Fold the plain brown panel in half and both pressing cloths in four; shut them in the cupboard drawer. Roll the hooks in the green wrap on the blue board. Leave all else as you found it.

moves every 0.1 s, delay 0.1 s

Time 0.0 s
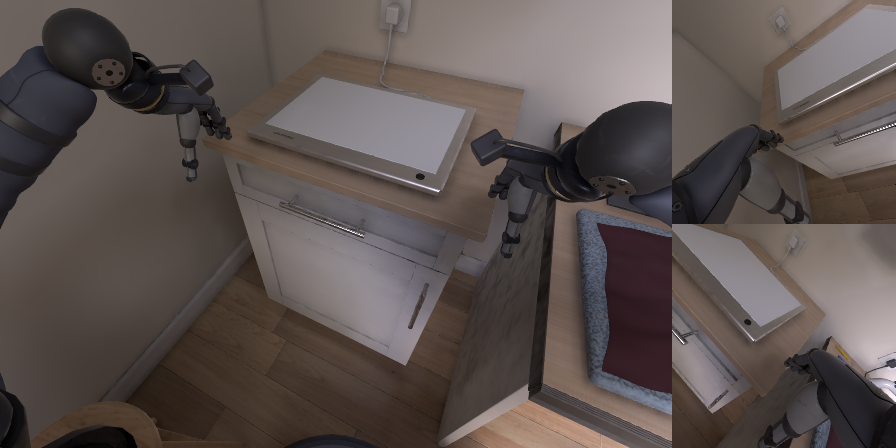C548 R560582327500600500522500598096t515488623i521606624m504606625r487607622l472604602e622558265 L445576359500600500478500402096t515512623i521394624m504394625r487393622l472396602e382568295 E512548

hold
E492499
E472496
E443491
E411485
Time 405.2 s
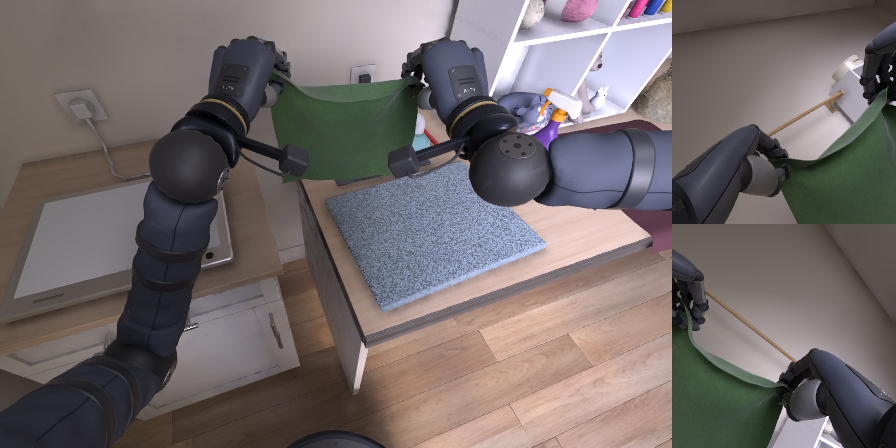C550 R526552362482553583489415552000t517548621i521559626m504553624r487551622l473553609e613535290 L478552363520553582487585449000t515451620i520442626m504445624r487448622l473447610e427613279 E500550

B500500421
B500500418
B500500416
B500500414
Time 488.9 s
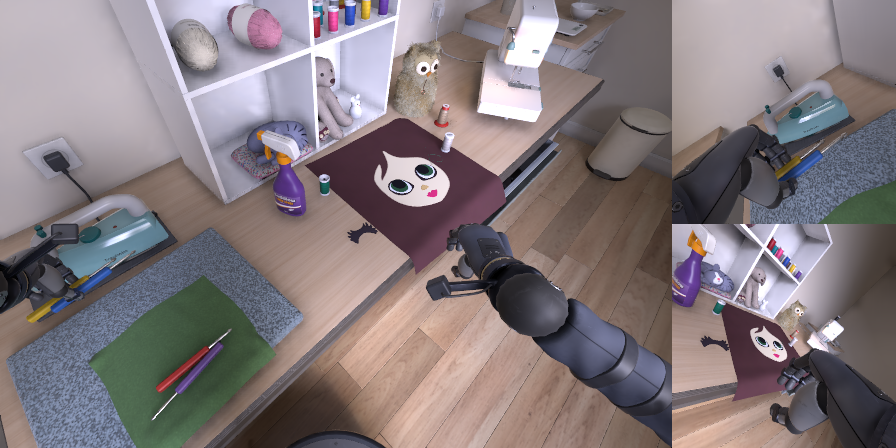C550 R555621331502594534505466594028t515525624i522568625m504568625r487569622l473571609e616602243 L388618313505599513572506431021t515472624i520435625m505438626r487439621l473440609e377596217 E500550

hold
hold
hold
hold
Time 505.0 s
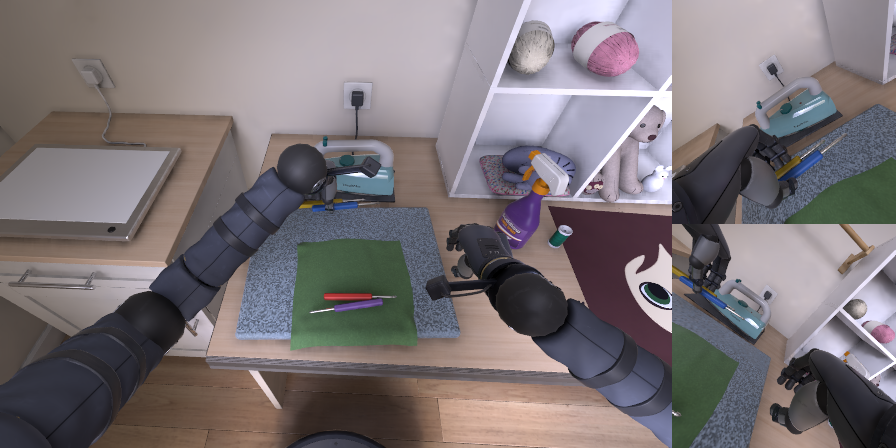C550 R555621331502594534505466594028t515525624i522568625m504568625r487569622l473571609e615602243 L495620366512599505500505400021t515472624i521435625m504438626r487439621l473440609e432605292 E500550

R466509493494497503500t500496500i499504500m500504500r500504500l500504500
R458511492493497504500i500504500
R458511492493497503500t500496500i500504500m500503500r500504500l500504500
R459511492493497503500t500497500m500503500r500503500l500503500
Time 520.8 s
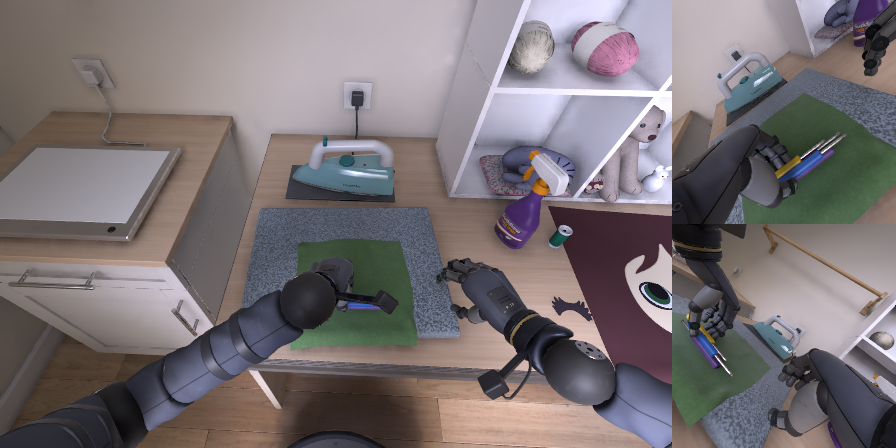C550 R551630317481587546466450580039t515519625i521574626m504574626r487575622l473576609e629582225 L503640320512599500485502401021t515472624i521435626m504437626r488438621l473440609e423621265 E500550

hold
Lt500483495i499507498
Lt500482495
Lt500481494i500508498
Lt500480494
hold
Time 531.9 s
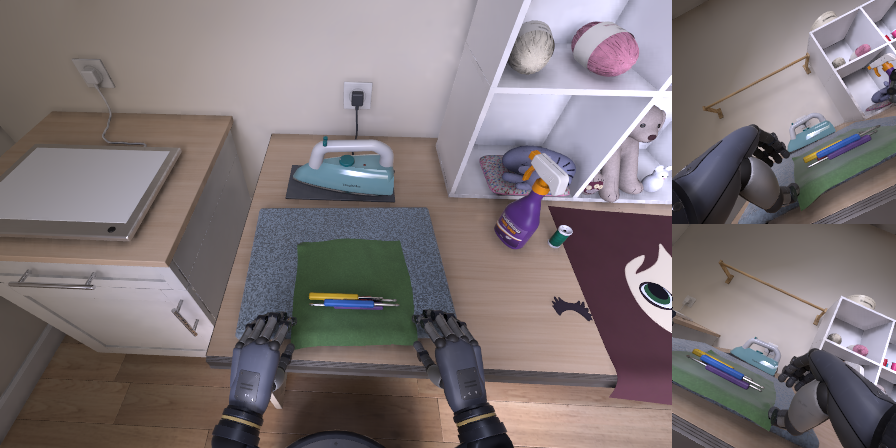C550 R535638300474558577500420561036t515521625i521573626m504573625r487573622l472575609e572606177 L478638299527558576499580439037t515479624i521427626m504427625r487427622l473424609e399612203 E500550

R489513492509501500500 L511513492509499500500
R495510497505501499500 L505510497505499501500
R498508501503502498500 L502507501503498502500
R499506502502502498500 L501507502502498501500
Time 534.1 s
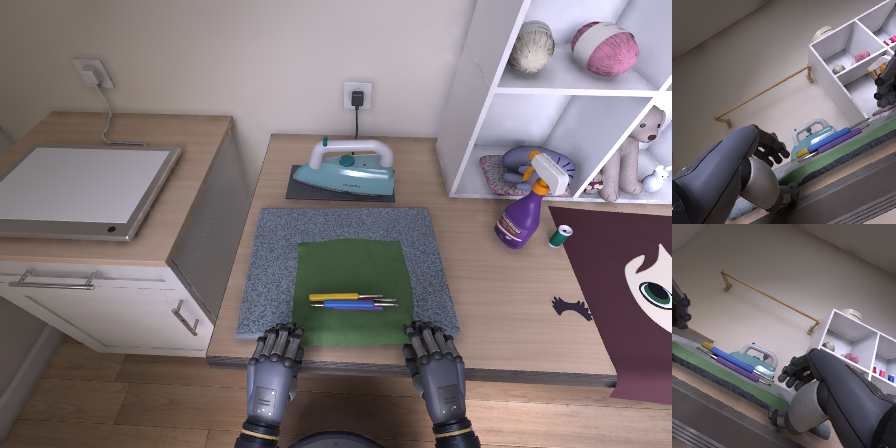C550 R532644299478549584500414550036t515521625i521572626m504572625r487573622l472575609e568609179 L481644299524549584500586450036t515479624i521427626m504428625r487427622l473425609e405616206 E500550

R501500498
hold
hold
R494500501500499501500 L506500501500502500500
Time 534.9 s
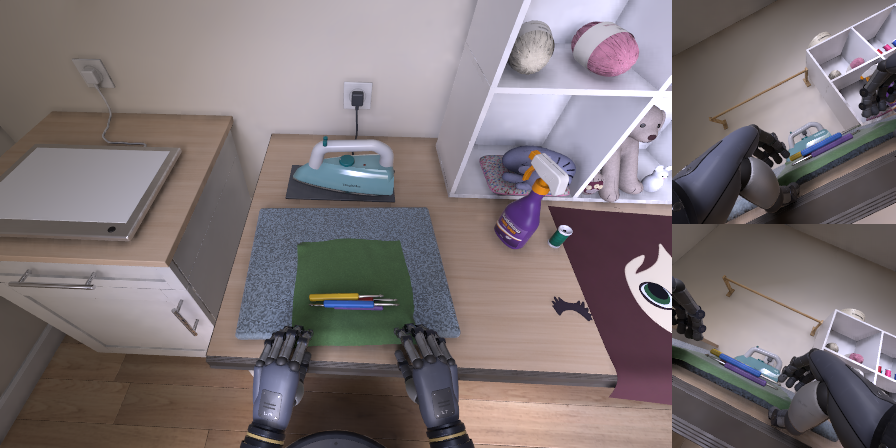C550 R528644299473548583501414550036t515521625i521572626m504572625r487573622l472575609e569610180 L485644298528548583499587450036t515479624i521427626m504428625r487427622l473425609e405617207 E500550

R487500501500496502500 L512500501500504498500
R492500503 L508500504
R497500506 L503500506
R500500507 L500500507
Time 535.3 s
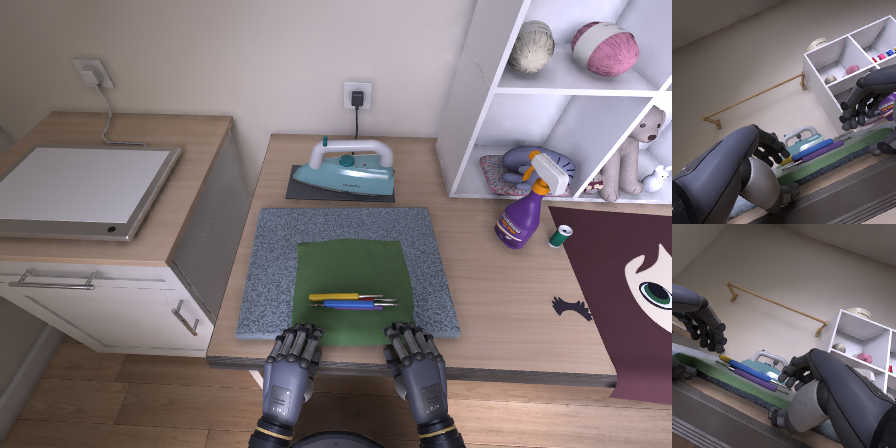C550 R523644300469548582500414550036t515521625i521572626m504572625r487573622l472575609e569611182 L489644299533547582499587450036t515479624i521427626m504428625r487427622l473425609e406618209 E500550

R501500507 L499500506
R500498504 L500498504
R500496501 L500496501
R500495499 L500495500
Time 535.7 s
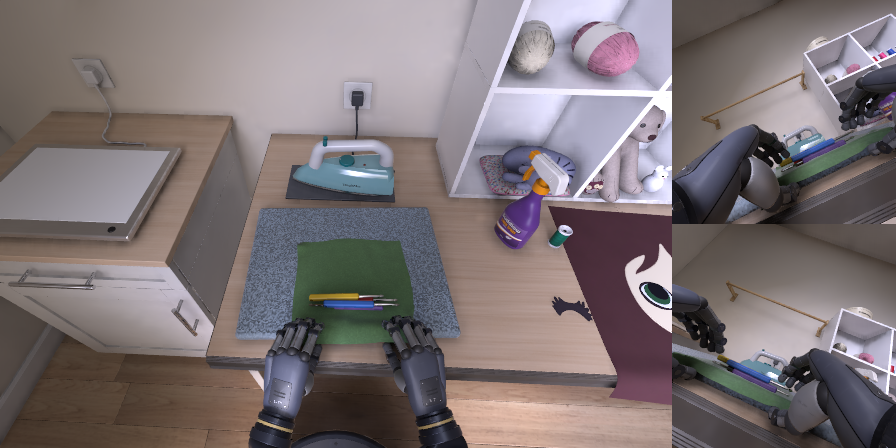C550 R523644302469548582500414550036t515521625i521572626m504572625r487573622l472575609e569613184 L489644301533547582499587450036t515479624i521427626m504428625r487427622l473425609e407619210 E500550

R500495500 L500496499
R500495500 L500495500
R500494500 L500494500
R500494500 L500493500
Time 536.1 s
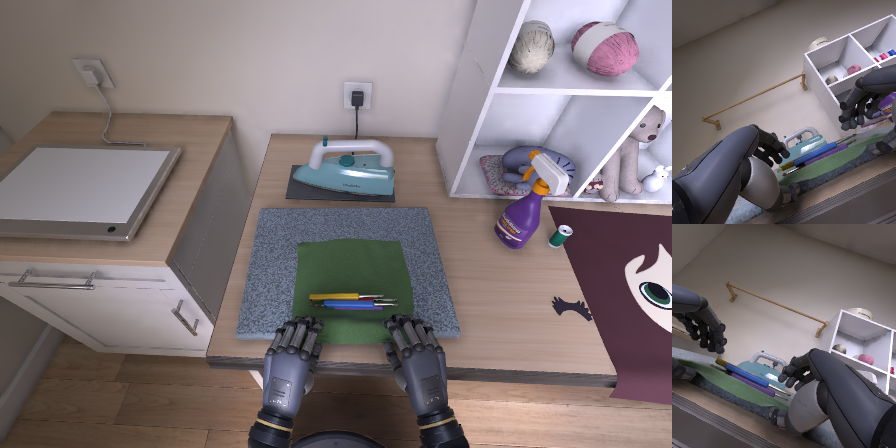C550 R523642302469548582500414550036t515521625i521572626m504572625r487573622l472575609e569612183 L489642301533547582499587450036t515479624i521427626m504428625r487427622l473425609e407619210 E500550

R500494500 L500494500
R500496500
hold
hold
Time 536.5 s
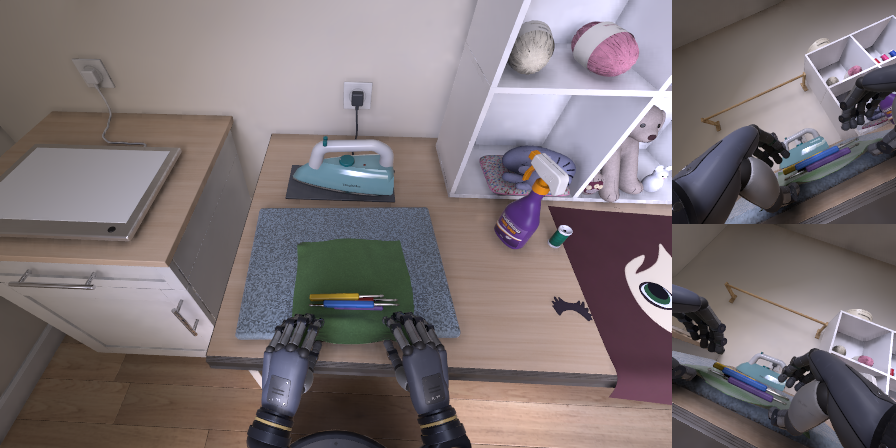C550 R523640302469548582500414550036t515521625i521572626m504572625r487573622l472575609e569612183 L489640301533548582499587450036t515479624i521427626m504428625r487427622l473425609e406618209 E500550

R500498501 L500497501
R500495502 L500495502
R500494502 L500494502
R500494502 L500494502
R501496503 L500496503
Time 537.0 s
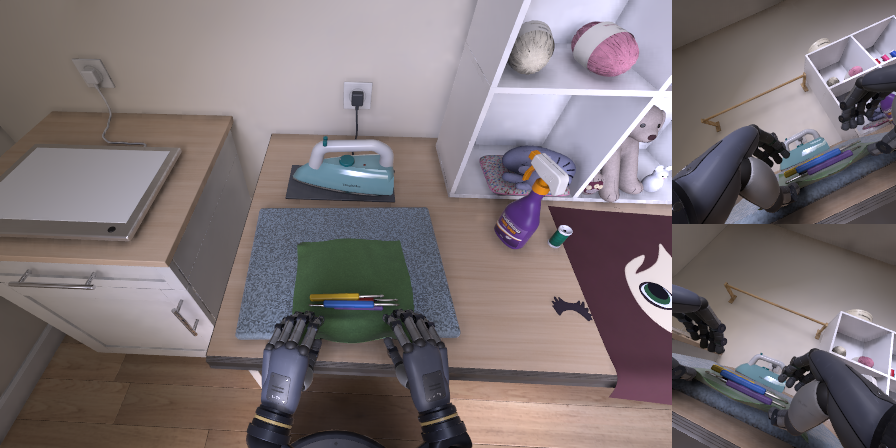C550 R523638302469548582500414550036t515521625i521572626m504572625r487573622l472575609e569612182 L489638302533547582499587450036t515479624i521427626m504428625r487427622l473425609e406618209 E500550

R501497505 L500497505
R500498506 L500498506
R500498506 L500498506
R500500506 L500500506
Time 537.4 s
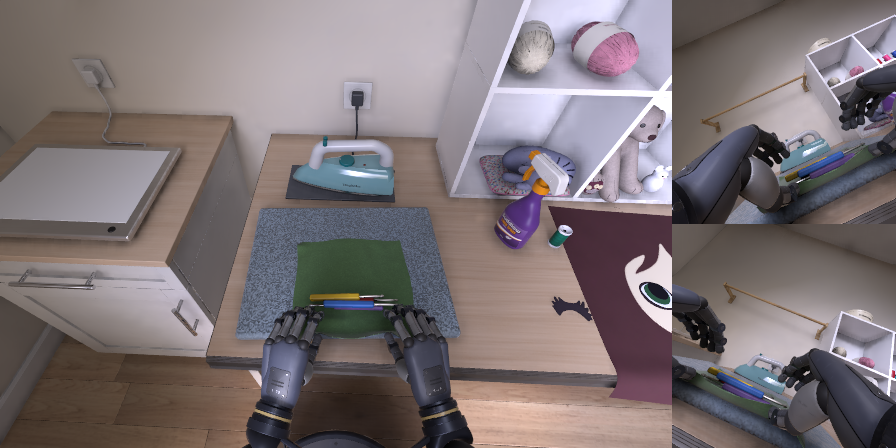C550 R523637304469548582500414550036t515521625i521572626m504572625r487573622l472575609e568612183 L489637303533548582499587450036t515479624i521427626m504428625r487427622l473425609e407619210 E500550

R500501506 L501501506
R500502506 L501502507
R501503506 L500502506e503502501
R500502504 L500502503e503501500
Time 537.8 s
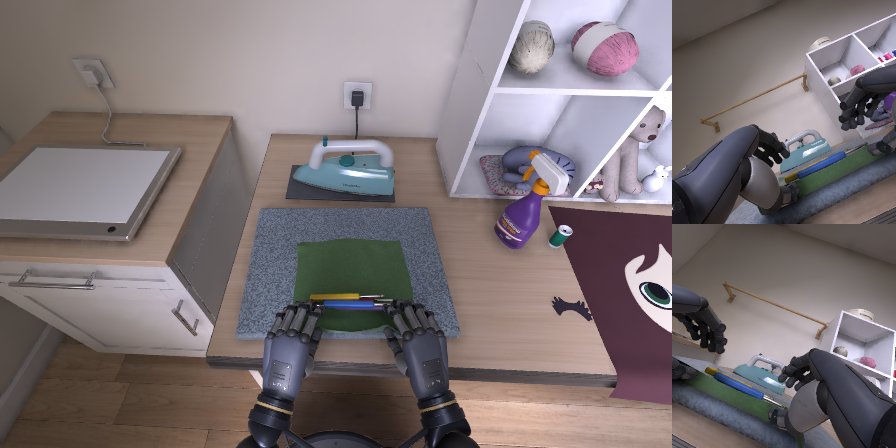C550 R523637307469548582501414550036t515521625i521572626m504572625r487573622l472575609e568614185 L490637306533547582499587450036t515479624i521427626m504428625r487427622l473425609e408620211 E500550

L500501501e501500500
hold
R500500500
hold
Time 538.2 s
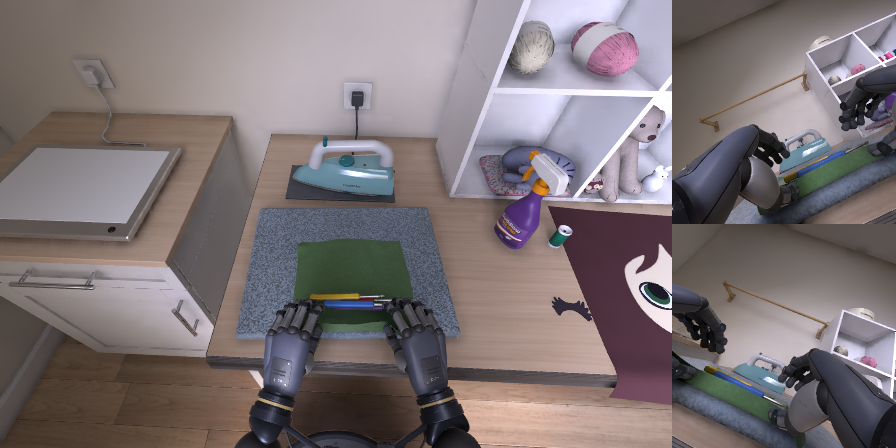C550 R523637308469548582500414550036t515521625i521572626m504572625r487573622l472575609e568615186 L490637307533547582499587450036t515479624i521427626m504428625r487427622l473425609e408620212 E500550

hold
hold
R500501501493499500500t500503500i500497500m500497500r500497500l500497500 L500502501493500500500t500497500i500503500m500503500r500503500l500503500
R500503502486499500500t500506499m500498500r500493500l500493500 L500503502485500500500m500501500r500507500l500507500
R500503501483500500500t500504500i500496500m500497500r500497500l500497500 L500503502482500500500t501490498i500506499m500503499
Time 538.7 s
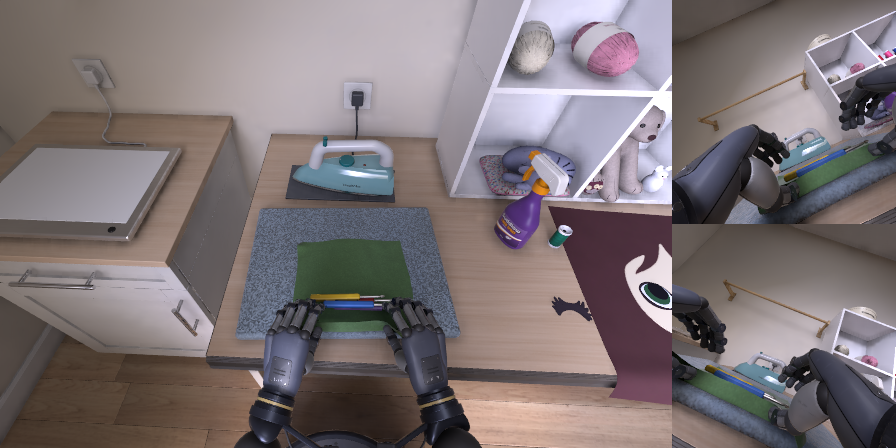C550 R523638308468551580500416554035t515521625i521571626m504572625r487572622l472575609e568614186 L489638307533551580499585447035t515478624i521428626m504429625r487428622l473425609e409620210 E500550

R500503501482500500500t500504499i500497499r500494500l500494500 L500502502483500500500t500496500i500505500m500505500
R500502502483500500500t501510498i500494499m500496499l500495500 L500502502483500500500t500497500
R500502503483500500500t500502500i500498500m500497500r500496500 L500502502484500500500i500501500m500501500r500503500l500503500
R500502503483500500500t500503500i500498500m500498500r500497500l500497500 L500502503484500500500t500491498i500505499m500502499r500505500l500505500
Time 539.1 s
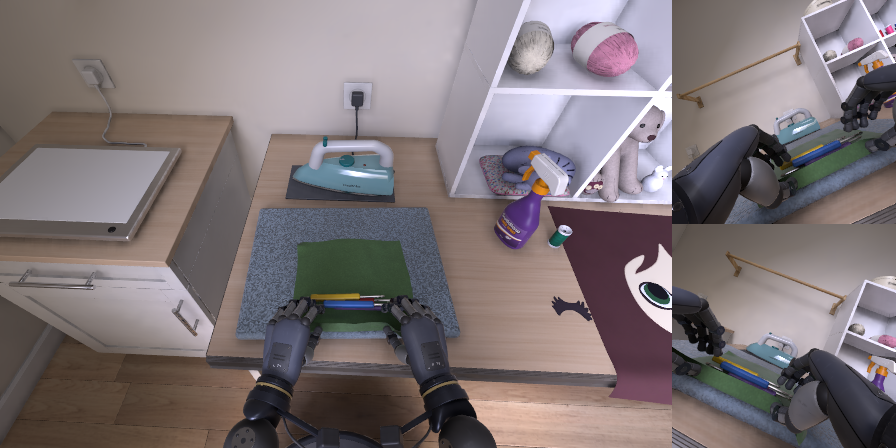C550 R523640308468569565500432573023t516528624i521566625m504568625r487565622l472567609e561614184 L489640308533569564499568427023t516472624i521434625m504434625r487434622l473432609e415620203 E500550

R500502502484500500500t499498501m500498500 L500503502484500500500t499497500i500504500m500504500r500503500l500503500
R500502501487500500500t500501500m500499500r500497500l500497500 L500502501486500500500t500500501i500501500m500501500r500502500l500502500
R500502501489500500500t500507498i500496499m500497499 L501502500488500500500t500499500i500501500m500501500r500503500l500503500
R500502500490500500500t500503500i500497500m500495500e493505508 L501502500490500500500t500500501i500502500m500503500r500501500l500502500
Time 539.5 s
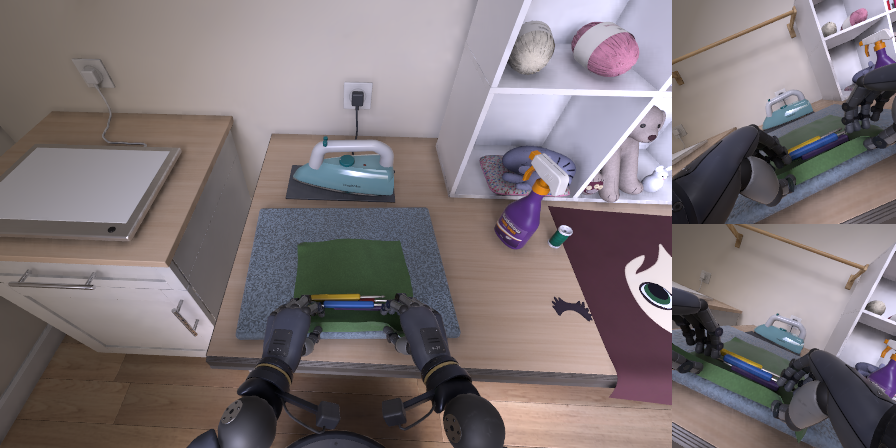C550 R523641308468582547500450587020t515530624i521565625m504565625r487562622l472564609e552616186 L489641308533582548500550414017t515469624i521438625m504436625r487438622l473436609e412622211 E500550

R500501500492500500500t500502501r500497500l500497500 L500502500491500500500t500498500i500501500m500501500r500503500l500503500
R500501499495500500500i500498501m500496500e503503504 L500502499494501500500t501492498i500505499m500502500r500503500l500503500
R500502497t500503500i500497500m500495500r500494500l500494500e508501500 L500501497t500496500i500504500m500505500r500505500l500505500
R500501496t500504500i500496500r500494500l500494500e510500498 L500501496m500504500r500505500l500505500
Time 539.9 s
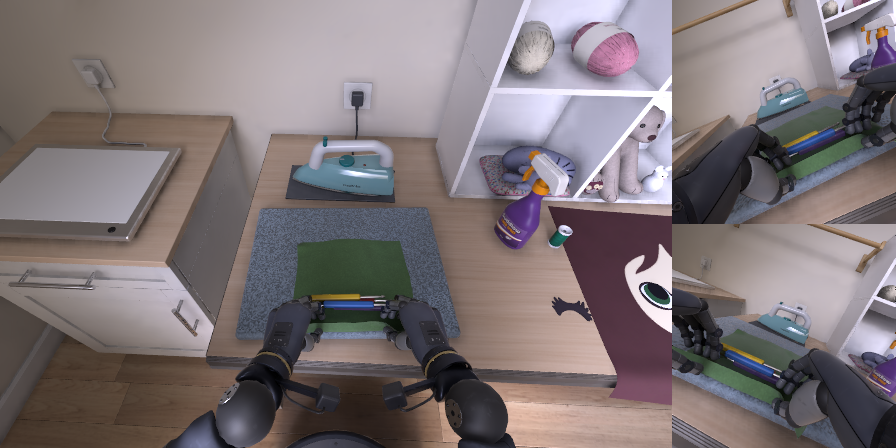C550 R523642308467587537501461592012t515533624i521561625m504560625r487559622l472561609e550618189 L490642307533587537499539408012t516466624i521440625m504438625r487441622l473439609e411622216 E500550

R500501496t500505500i500496500m500496500r500494500l501494500e508499498 L500501496t499500501i500503501m500505500r500505500l500505500
Ri500496500m500495500r500494500l501494500e505499499 Lt499497500i500504500m500505500r500506500l500505500
Rt500504500i500496500m500495500r500494500l500494500 Lt500496500i500505500r500506500l500505500
Rt499504500i500495500m500495500 Lt500496500i500506500m500505500r500506500l500505500
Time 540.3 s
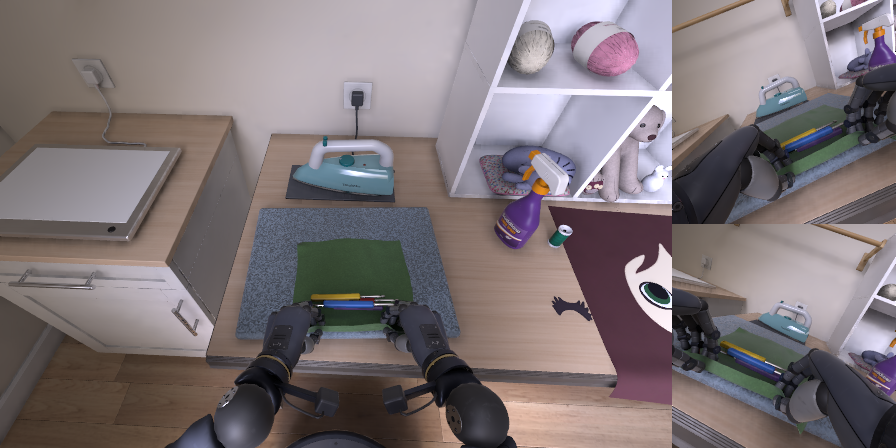C550 R523643307468587537501461592002t516538624i521557625m504555625r487552622l473553610e553617188 L490643306533587536499539408004t515463624i521444626m504444625r487448622l473445609e410622216 E500550

Rt499505500i500496500m500495500 Lt500496500i500505500m500505500l500504500
Rt500505500i500495500m500495500 Lt500495500i500506498m500505500
Rt500507499i500494499 Lt500494500m500506500
Rt500506499m500498499 Lt500494499i500504499m500502499
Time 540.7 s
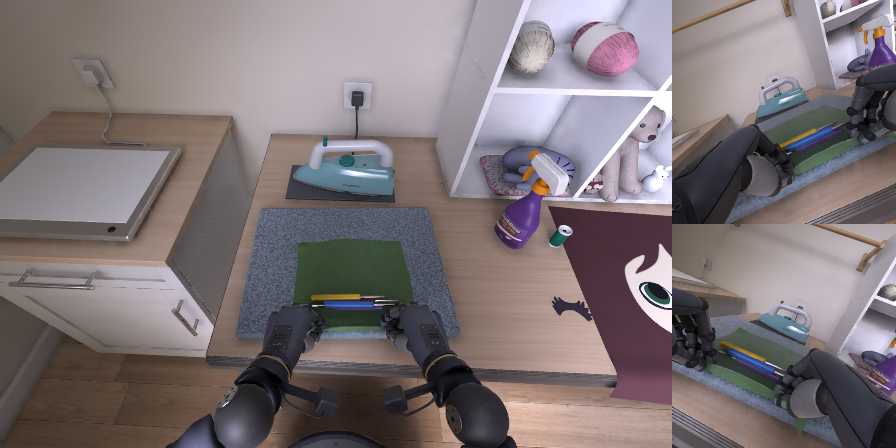C550 R523643307468587537501461592000t515540625i521553626m504550626r487548622l472549609e553617188 L490642306533587536499539408000t515461625i521449626m504449626r487452622l473451609e410622216 E500550

Rt501512497i499494498m501495498 Lt501487495i499508497m500504497
Rt501515495i499492497m501494497 Lt502479492i498512496m501507496
Lt503474489i498515494m501508496
hold
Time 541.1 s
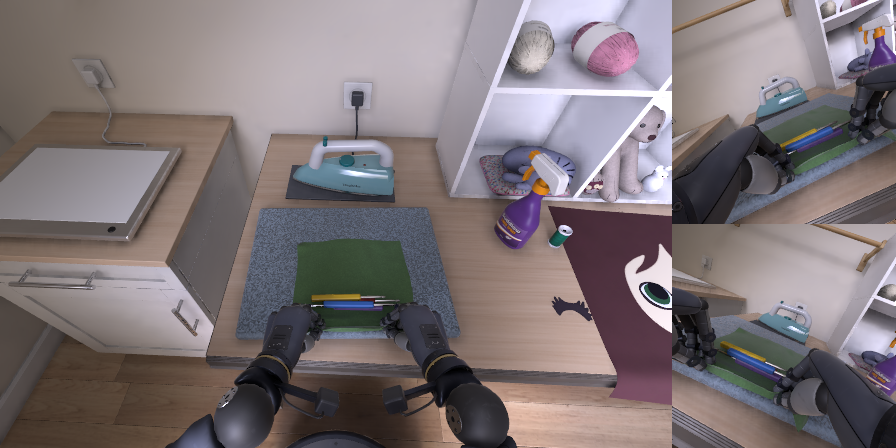C550 R523643307468587537500461592000t515541626i522552626m504550627r487548622l472549609e553617188 L490642306533587536499539408000t515460625i521449626m504450626r487453622l473451609e410622216 E500550

hold
Li494512495
hold
Rt501515495
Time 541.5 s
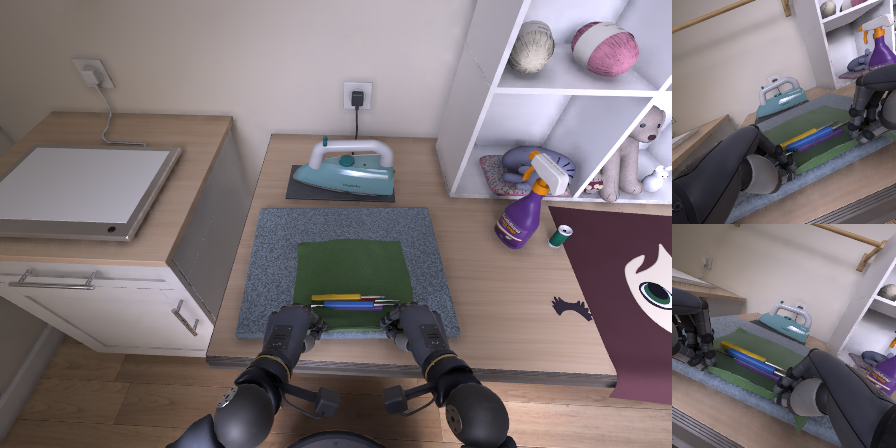C550 R523643307468587537500461592000t515541626i522551626m504550627r487548622l472549609e553617188 L490642306533587536499539408000t516459625i524451625m504451626r487453622l473451609e410622216 E500550

Rt501516494i498492497 Li499514494
Rt501518493i498491496m500493496
Rt502520493i498489496 Lm501508496
Rt502522491i499488495m501492496
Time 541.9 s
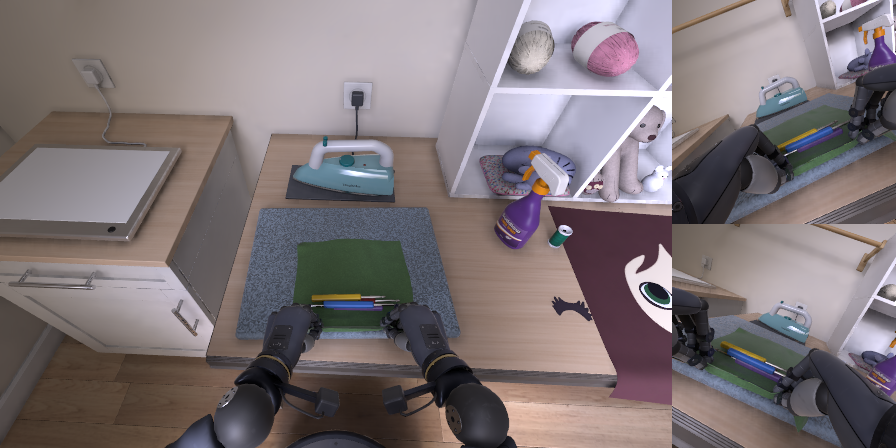C550 R523643307468587537500461592000t515541625i521551626m504550626r487548622l472549609e553617188 L490642306533587536499539408000t514459625i517450625m504449626r487453622l473451609e410622216 E500550

Rt503524490
Rt503525490i498487495
hold
hold
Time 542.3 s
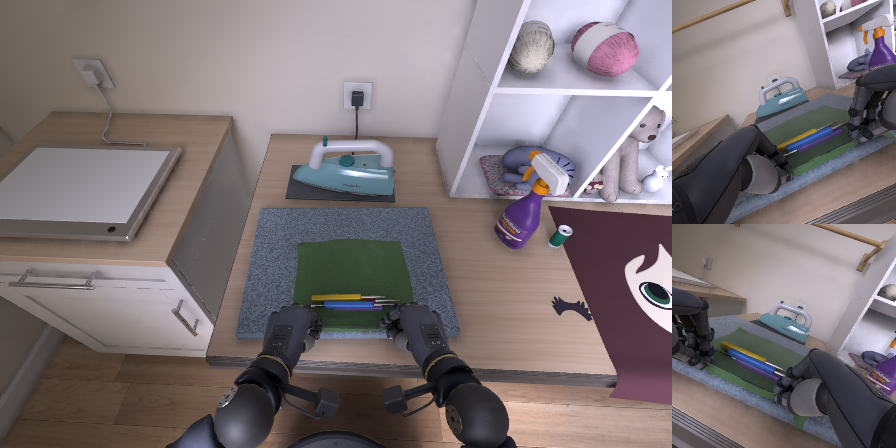C550 R523643307468587537501461592000t515542625i522551626m505550626r487548622l472549609e553617188 L490642306533587536499539408000t514459625i517449625m504449626r487453622l473451609e411622216 E500550

Ri500486494
R501499500499500500500 L500499500
R501496500497500500500e502502503 L499496500498499500500
R500492499496500500500t502522491i496488495e503503505 L499492500496499500500t503478491i503514495m501508496
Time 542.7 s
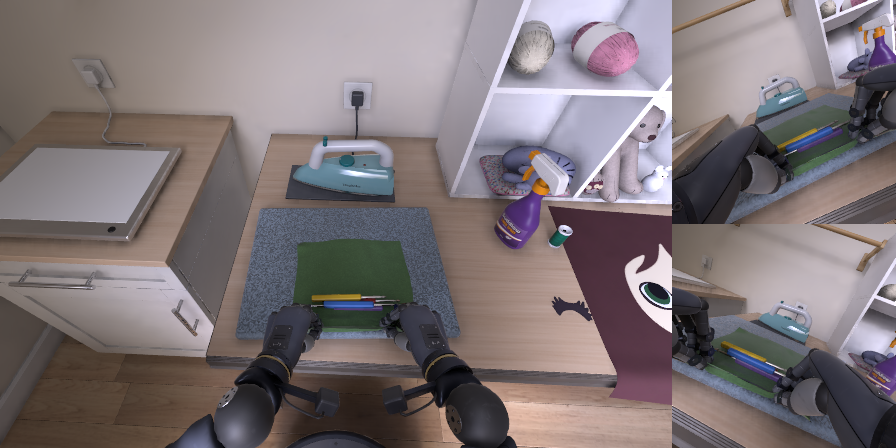C550 R523642307468587537500461592000t515543625i524551626m505550627r487548622l472549609e553617188 L490642306533587536499539408000t514459625i517449625m504449626r487453622l473451609e411622216 E500550

R500490499496500500500t501515494i496492497m500493497e504504506 L499491500495500500500t502484494i503510496m501506497
R500490501494500500500t501511496i497494497m500494497e505507512 L500491502493500500500t501488496i501508497m500504498
R500491505489500500500e507514526 L500491506489500500500m500504498
R501491509485500500500e510519540 L500490510485500500500
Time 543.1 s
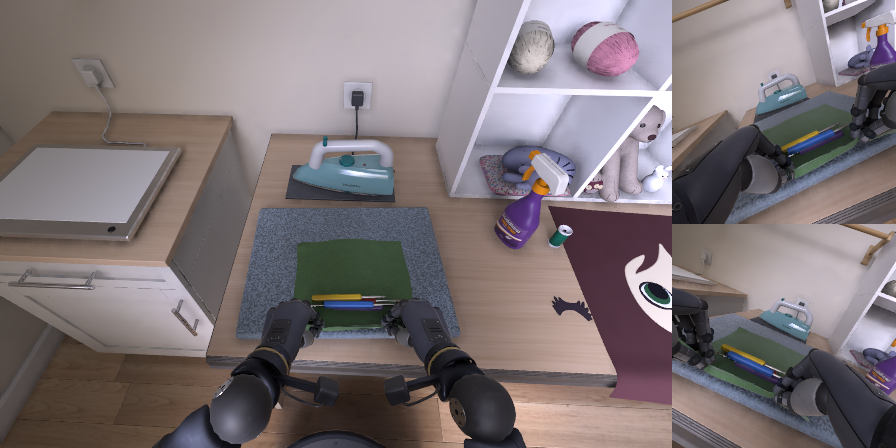C550 R523639306468589531501468595000t515543625i522552626m504549626r487547622l472549609e554619192 L489639306533590530500532405000t516458625i522450625m504451626r487453622l473451609e411623220 E500550

R501491511483500500500e512520549 L500491511483500500500i499508497
R500492511483500500500t501514495i499491497e512518555 L501492511483501501500t501486495i499509497
R500493512482500500500t501513495e513514559 L500493513483501501500t501487496i499508497
R501494514482500500500t501515495i498490497m500494497e512509562 L500493514483500500500t501488496
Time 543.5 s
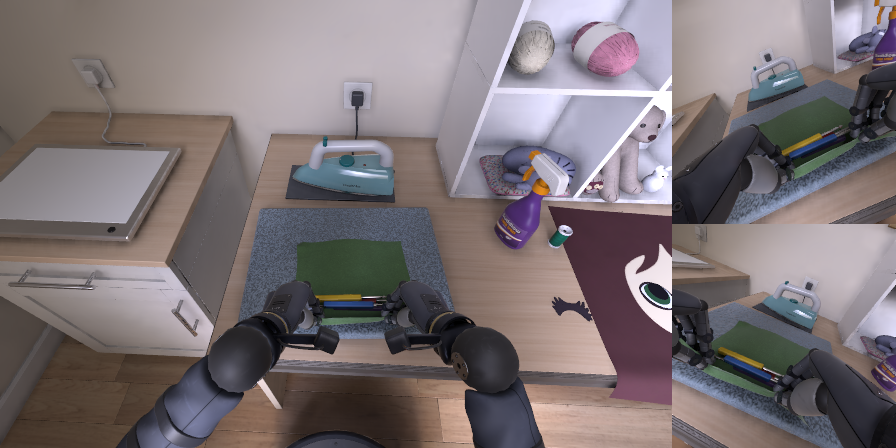C550 R523635309467594509501490600000t515543625i522553626m504549627r487547622l472549609e559627211 L489636309533594508499509400000t515458625i522450625m503451626r487453622l473451609e416626234 E500550

R501494516482500500500t501517494i498489496e512504562 L501493516482500500500
R501495513485500500500t502519492i498488495m500493496e509501552 L501495513485500500500
R501496507492499500500t502517494i499489496e505499528 L500496507492500500500
R500498501497499500500t501511496i499491497m501494497e501499509
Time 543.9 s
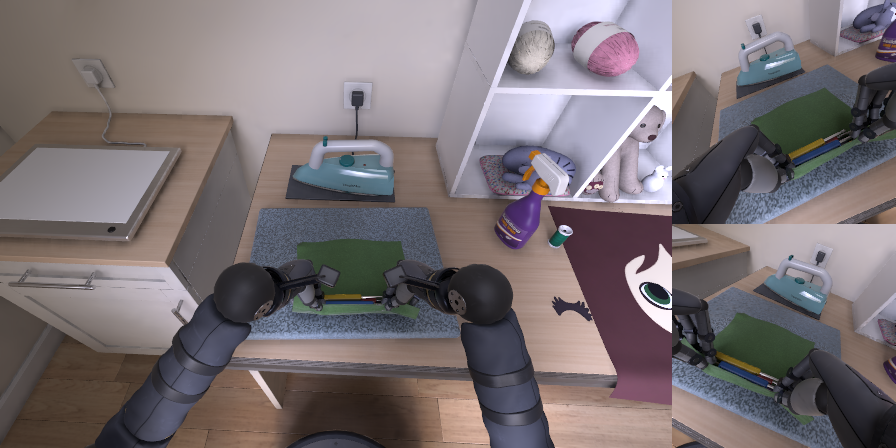C550 R524633314467593486501515599000t515543625i521553626m503550627r487547622l472549609e564629235 L490633314533593485499485401000t516458625i522449626m503450626r487453622l473451609e423626249 E500550

Rm502495497e500499501
hold
L500501501
hold
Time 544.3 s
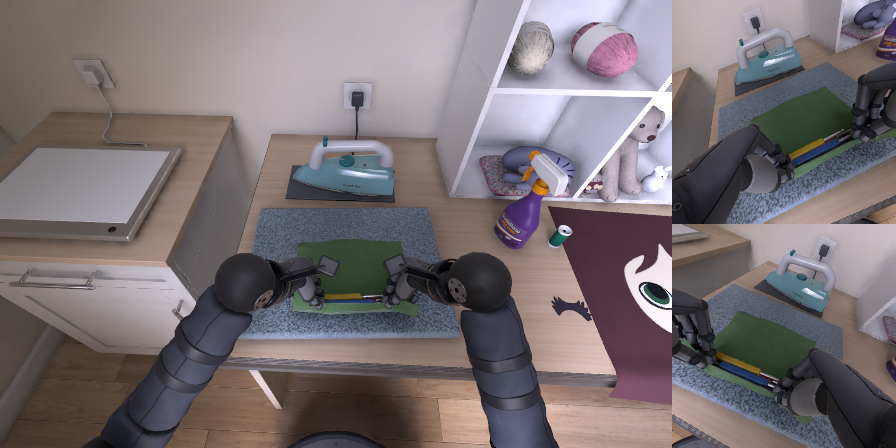C550 R524633315467593483501518598000t515543625i521552626m504550626r487547622l472549609e564629238 L490633315533593483499483402000t516458625i522449626m503450626r487453622l473451609e424626251 E500550

hold
hold
hold
hold
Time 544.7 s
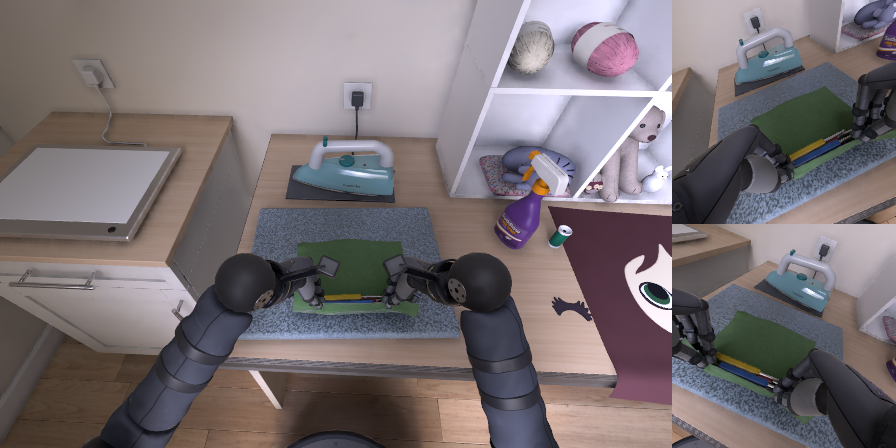C550 R524633315467593483500518598000t515543625i521552626m504550626r487547622l472549609e564629238 L490633315533593483499483402000t516458625i522449626m503450626r487453622l473451609e424626251 E500550

R500501507493500500500e505498520 L500501507493500500500
R500502514486500500500e509494540 L501501514485500500500e507493531
R501502519482500500500t501513496e509491547 L501502518482500500500t501488496e503488540
R501502518482500500500t501512496e508489543 L500502518482500500500e499486538
